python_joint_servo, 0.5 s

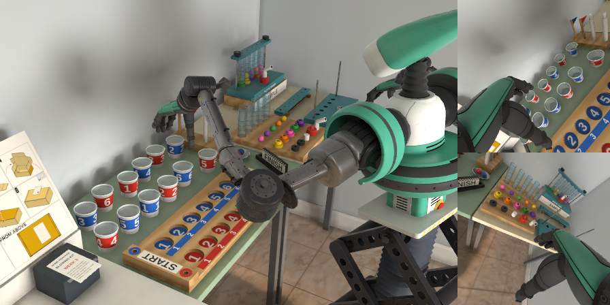R joints -21 49 47 138 64 -85 9, 366 -383 203, 0 -1 -100, 100 9 0, 96, tips 15 -12 123, 21 106 124, 4 106 125, -13 107 122, -28 104 102. L joints 19 78 14 109 74 -80 16, 488 436 312, 6 0 -100, -100 -1 -6, 96, tips 15 12 123, 21 -106 124, 4 -106 125, -12 -107 122, -28 -104 102. Torso joints 237. Base. Camera -600 1204 998, 66 -58 -49, -65 -76 2
right.servo_j([-0.367, 0.861, 0.816, 2.400, 1.117, -1.489, 0.164])
right.gripper.move(0.096)
right.move_thumb(0.015, -0.012, 0.123)
right.move_index(0.021, 0.106, 0.124)
right.move_middle(0.004, 0.106, 0.125)
right.move_ring(-0.013, 0.107, 0.122)
right.move_little(-0.028, 0.104, 0.102)
left.servo_j([0.336, 1.358, 0.246, 1.896, 1.297, -1.391, 0.280])
left.gripper.move(0.096)
left.move_thumb(0.015, 0.012, 0.123)
left.move_index(0.021, -0.106, 0.124)
left.move_middle(0.004, -0.106, 0.125)
left.move_ring(-0.012, -0.107, 0.122)
left.move_little(-0.028, -0.104, 0.102)
torso.move(0.237)
base.move(0.000, 0.000, 0.000)

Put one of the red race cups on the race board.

right.servo_j([-0.366, 0.863, 0.816, 2.404, 1.116, -1.491, 0.168])
left.servo_j([0.331, 1.352, 0.255, 1.895, 1.295, -1.395, 0.276])
base.move(0.047, 0.045, 0.121)
